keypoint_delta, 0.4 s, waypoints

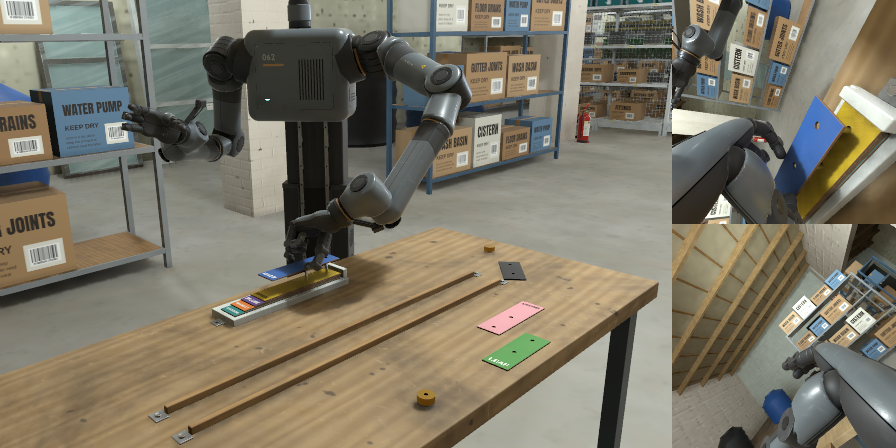R -410 161 1393, 32 -6 -95, -89 -36 -28, 96, tips 17 -13 122, 29 106 123, 6 107 125, -18 107 121. L -95 456 1231, -45 80 -40, 74 8 -67, 27, tips 17 -17 109, 27 -75 109, 6 -45 64, -14 -43 56. Base. Camera 525, -1 28 96, 100 2 0

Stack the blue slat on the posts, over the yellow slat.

R500500500 L502505500488498510511500489t503485497i499515494m500500500r500500500 B500500500
